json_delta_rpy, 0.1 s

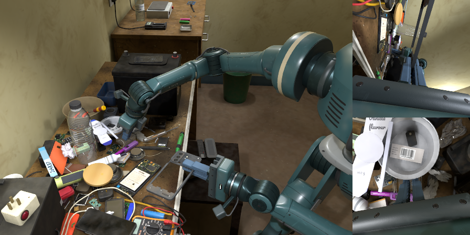R 389 -619 25, 15 -35 -92, -91 -42 1, 7. L 390 -285 123, 34 -94 0, 1 1 100, 4. Camera 792 183 704, -51 -65 -57, -78 63 -2

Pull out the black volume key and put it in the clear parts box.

{"right": {"position": {"x": -1.7, "y": 3.7, "z": 12.4}, "grip": 0.08}, "left": {"grip": 0.00}}
